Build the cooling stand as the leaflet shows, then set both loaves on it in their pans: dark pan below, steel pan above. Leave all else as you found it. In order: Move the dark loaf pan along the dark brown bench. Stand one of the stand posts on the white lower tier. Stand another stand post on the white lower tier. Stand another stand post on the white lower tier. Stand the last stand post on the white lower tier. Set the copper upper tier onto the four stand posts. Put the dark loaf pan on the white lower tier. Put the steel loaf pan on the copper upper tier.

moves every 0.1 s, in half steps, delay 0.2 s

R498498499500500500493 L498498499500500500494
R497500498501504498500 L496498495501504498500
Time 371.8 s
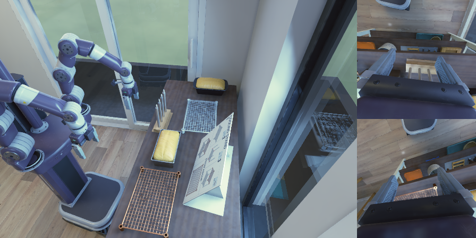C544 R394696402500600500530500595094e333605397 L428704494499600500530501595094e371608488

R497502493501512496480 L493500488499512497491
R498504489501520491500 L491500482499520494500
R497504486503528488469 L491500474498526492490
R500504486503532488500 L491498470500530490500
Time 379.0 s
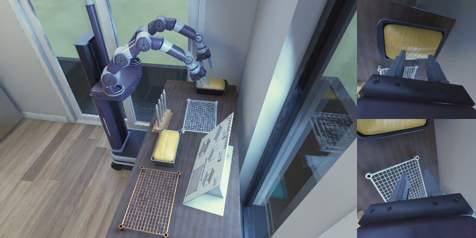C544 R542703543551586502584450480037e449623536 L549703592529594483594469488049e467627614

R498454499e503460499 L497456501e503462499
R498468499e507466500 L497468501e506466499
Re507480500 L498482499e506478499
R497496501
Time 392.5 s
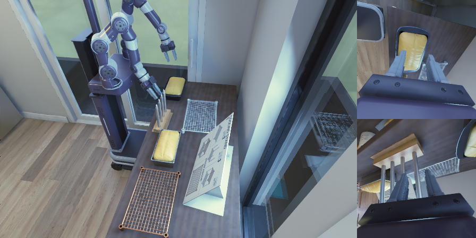C544 R465716523556577468549500587040e423603539 L485693604526596488595472486049e422589622

R528538483
R527538482
R524534482
R519526486
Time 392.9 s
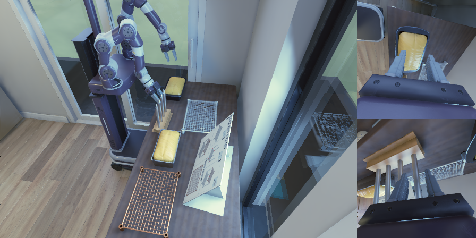C544 R471725520555577469549500587040e433611537 L485693604526596488595472486049e422589622

R510516492
hold
hold
R497496501498500499460
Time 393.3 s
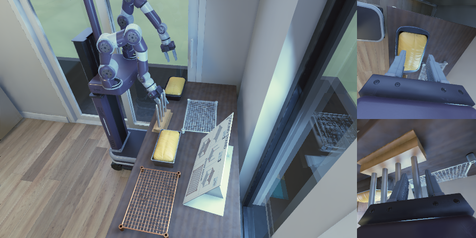C544 R474729518556577469549500587040e437615535 L485693604526596489595472486049e422589622

hold
R498498499500500500500
hold
hold
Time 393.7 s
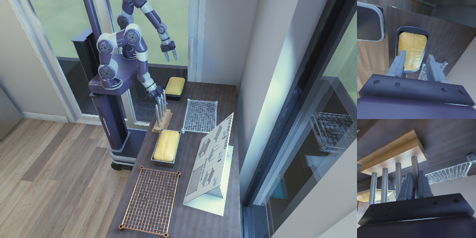C544 R474729518556577468549500587014e436615536 L485693604526596489595472486049e422589622

hold
R499476502
R499452502
R502436501500498500500
R509430501500494500500
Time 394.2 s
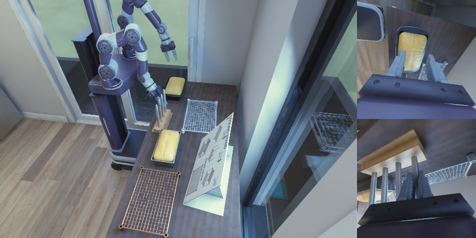C544 R474726518556577468549500587014e433611535 L485694604526596489595472486049e422589622

R531430504500484500500
R553434507500472500500
R572438508500466500500
R578440502501466498500
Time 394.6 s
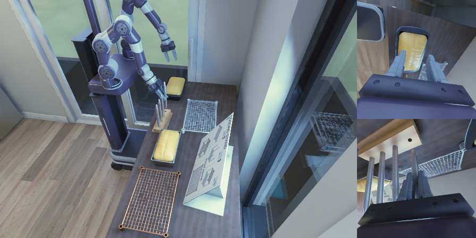C544 R479712519558577473542500591014e423600533 L485693604526596488595472486049e422589622

R584446487501472498500
R587452467498482499500
R586462447
R584470436499502497500
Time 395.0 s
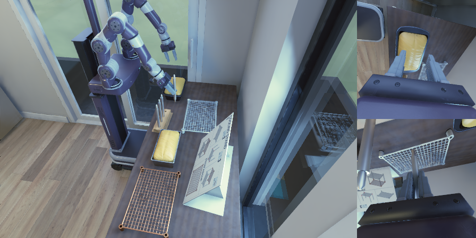C544 R496700518562577487521500598014e422598528 L485693604526596488595472486049e422589622

R581478427501508498500
R579484423501510498500
R577488419499512497500e558524464 Le500502500
R575494418499512497500
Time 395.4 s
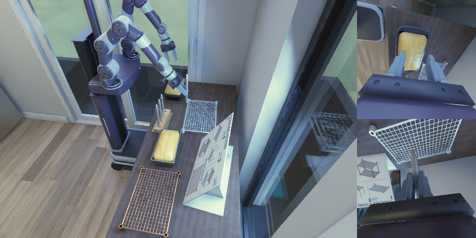C544 R515695504562577486522500598014e431603522 L485693604526596488595472486049e422589622

R574500420498512499500
R575506421498512499500
R574514422499510497500
R574526427499510497500
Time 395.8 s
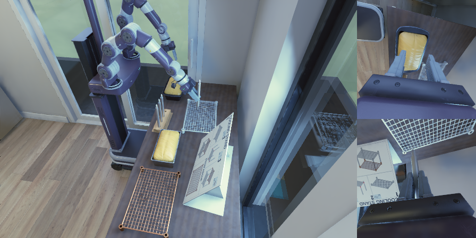C544 R531694487560578481530500596014e443611514 L485693604526596489595472486049e422589622

R571544434498508496500
R567558444498506496500
R550572459499504497500
R532578474
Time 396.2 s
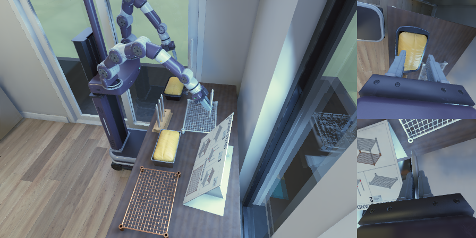C544 R547702472559578478535501594014e455629506 L485693604526596489595472486049e422589622

R515570488501502496500
R503554499
R498528506
R498508506
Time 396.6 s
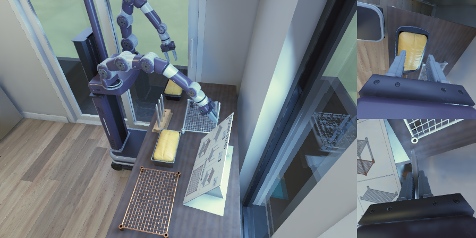C544 R553717467559577477537500593014e460643503 L485693604526596489595472486049e422589622

hold
hold
hold
R497498501
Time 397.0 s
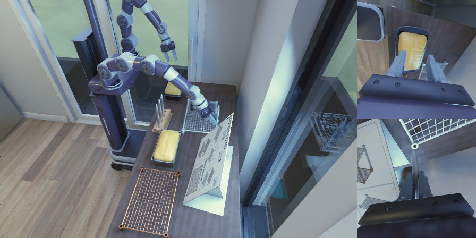C544 R553719467560577477537500593014e461643503 L485693604526596489595472486049e422589622

R498500503
R498502506
R499506509
R500506510
R500508507
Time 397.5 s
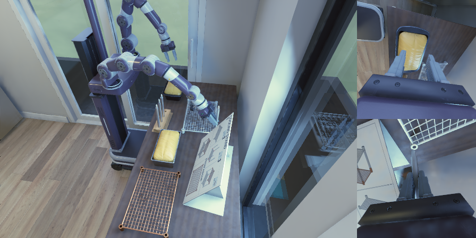C544 R553720468560577477537500593014e461644503 L485693604526596489595472486049e422589622

R499508504
R497510501
R497508501
R497508501
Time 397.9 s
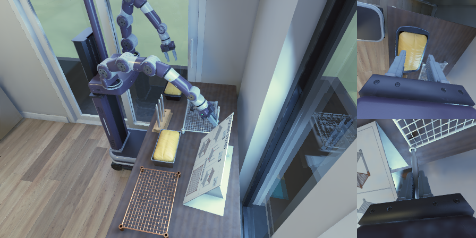C544 R554723469560577477537500593014e461645504 L485693604526596489595472486049e422589622

R496510502
R496512502499500502500
R496510502
R496508502
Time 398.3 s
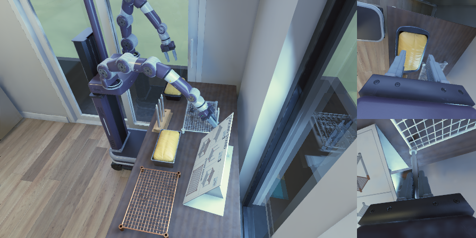C544 R554725469560576476537500593014e462647504 L485693604526596489595472486049e422589622

R496508502
R496510502
R496510502
R497508501
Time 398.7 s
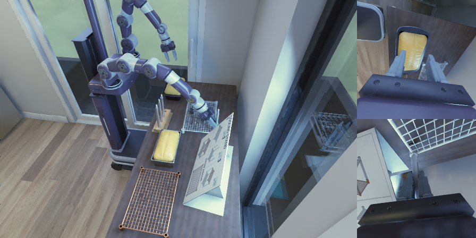C544 R554728469560576476537500593014e462649504 L485693604526596489595472486049e422589622

hold
hold
hold
R499498502500500500500
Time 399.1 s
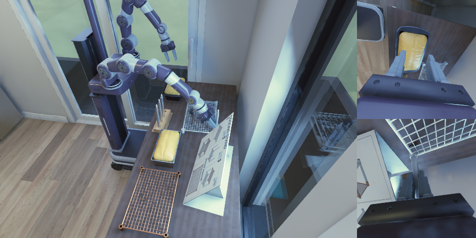C544 R554728469560576476537500593014e462650503 L485693604526596489595472486049e422589622

hold
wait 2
R497498501500500500528
hold
hold
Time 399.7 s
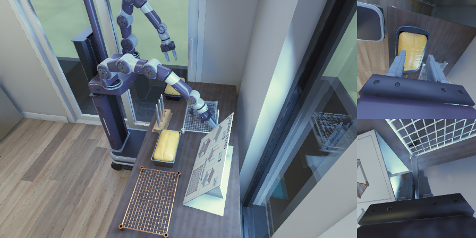C544 R554728469560577476537500593023e462650504 L485693604526596489595472486049e422589622

hold
hold
R484482509
R468462515
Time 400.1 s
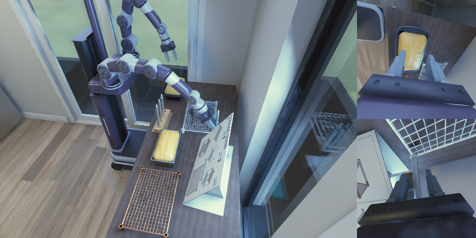C544 R553728469560577476537500593042e462650503 L485693604526596489595472486049e422589622

R458442520500500500500
R448432523
R444420525500500500500
R442412528500498500500
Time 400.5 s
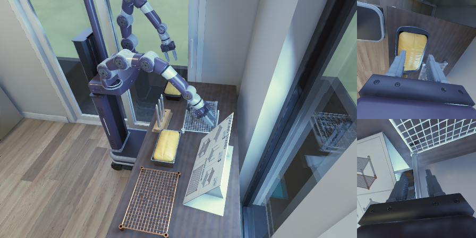C544 R546719472560576476537500593042e457634506 L485693604526596489595472486049e422589622

R438406531499498497500
R437408532499498497500
R430416535
R421426541500498500500
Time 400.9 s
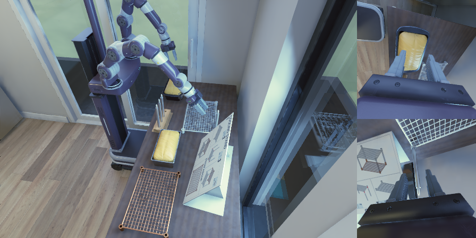C544 R531698479562574476536500593042e445615511 L485693604526596489595472486049e422589622

R414438545500496500500
R409450549500496500500
R406462553500496500500
R403470555500496500500e422448534 Le500502500
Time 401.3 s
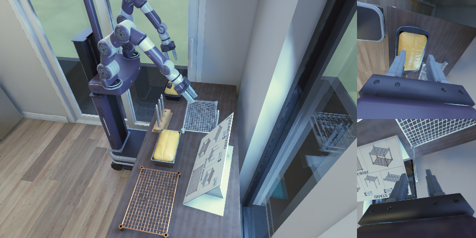C544 R513686488564574477534500594042e428600518 L485693604526596489595472486049e422589622

R400478555501496503500e419456534
R400484555501494503500e416466535
R399494557e418472532 Le500502500
R400504558
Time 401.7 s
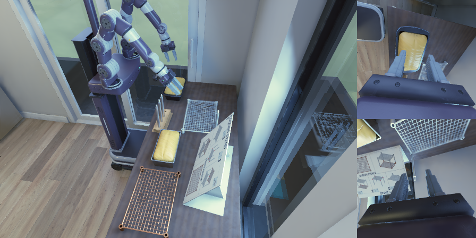C544 R493682499565574479530500595042e410591525 L485694604526596489595472486049e422589622

R403524555502502504500
R407542548502508504500
R418562539502514504500
R430580528503518507500e532518502
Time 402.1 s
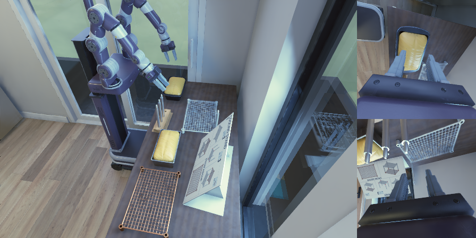C544 R475686509563574478533500594042e397588530 L485693604526596489595472486049e422589622

R446594516503524507500e567534502 Le503498499
R461598507503526507500
R476582503502522504500
R484562502502518504500
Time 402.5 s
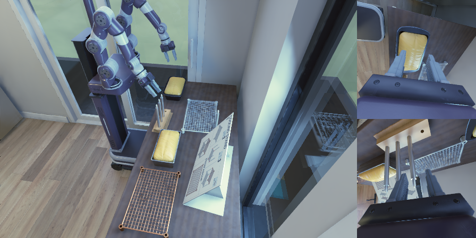C544 R463705513556577469548500588042e410594531 L485693604527596489595472486049e422589622

R490532500
R494510501
R497500501500500500500
L497498501
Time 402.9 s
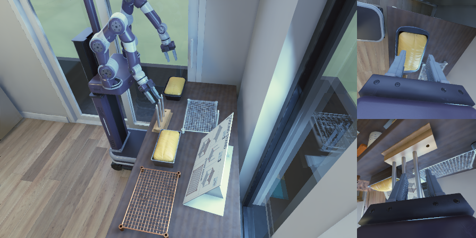C544 R461713513552578466555500584042e420600532 L485693604526596489595472486049e422589622

hold
hold
hold
R509512494
R518528488
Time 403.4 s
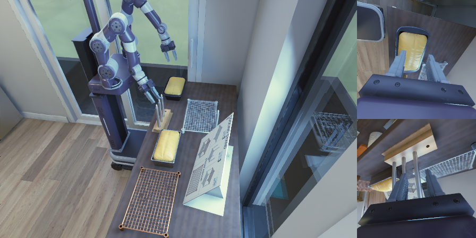C544 R461713513552578466555500584042e420600532 L485693605526596489595472486049e422589622

R526536484
R527538482
R527540482
R526540484
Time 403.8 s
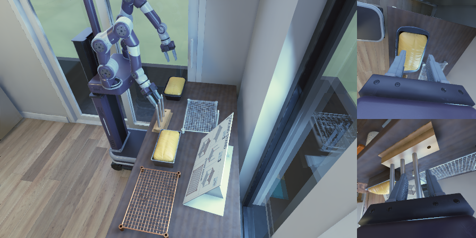C544 R466721510552578466555500584042e429606530 L485693605526596488595472486049e422589622

R523534484
R518526488
R509514494
R501504498
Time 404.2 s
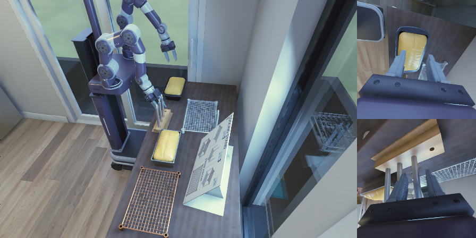C544 R471728506552578466555500584042e437614526 L485693604526596489595472486049e422589622

hold
R497498501500500500460
R498498499500500500460
R498498499500500500475
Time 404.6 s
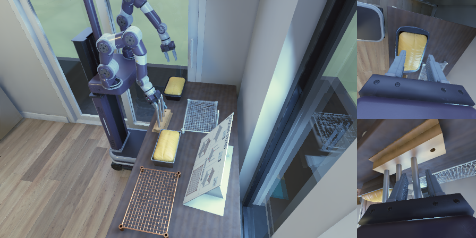C544 R472729506552578466555500584015e437615526 L485693605526596489595472486049e422589622

hold
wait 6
R497474501
R499450502
R505436503500498500500
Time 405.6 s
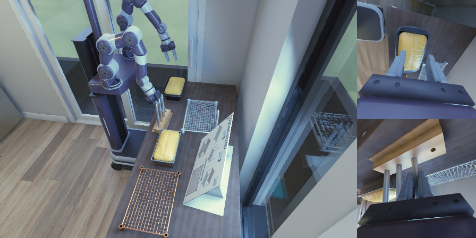C544 R472729506552578466555500584014e436613526 L485693604526596489595472486049e422589622

R519434508500492500500
R551448518500480500500
R585466528500470500500
R602478535501464498500
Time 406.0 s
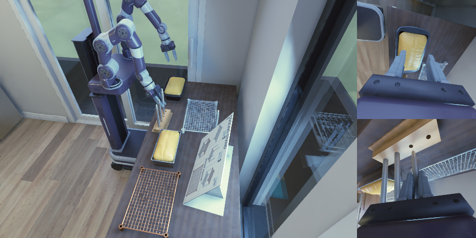C544 R475716507553578468551500586014e427603527 L485693605526596489595472486049e422589622

R608480537501464498500
R608480540501464498500
R606478543499466497500
R601476547499470497500
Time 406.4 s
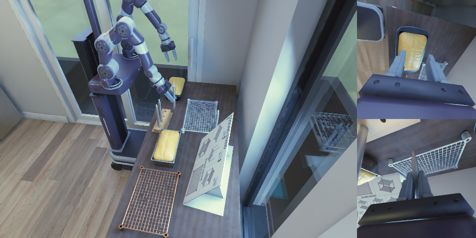C544 R496712514559579482529500596014e432604527 L485693604526596489595472486049e422589622

R599474550501474498500
R597472553501476498500
R595470559501480498500
R594470561501484498500
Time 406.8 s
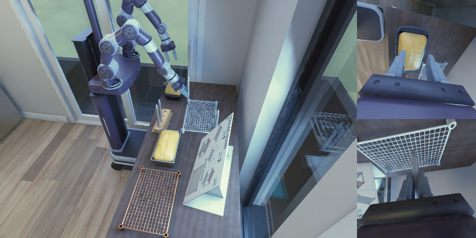C544 R518708524562579495508500600014e440608529 L485693605526596489595472486049e422589622

R594474561501486498500
R597484556499488497500
R600496548499490497500
R603512536501490498500
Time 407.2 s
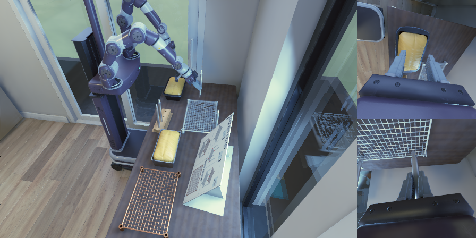C544 R538703536562579502497500600014e449615533 L485693605526596489595472486049e422589622

R600528527501492498500
R580550518501494496500
R555564511501496496500
R527564506
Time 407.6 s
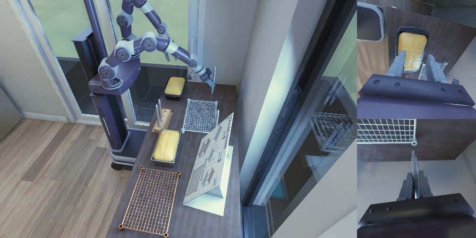C544 R561709543561579506490500600014e462634535 L486693605526596489595472486049e422589622

R508552503
R497530501
hold
hold
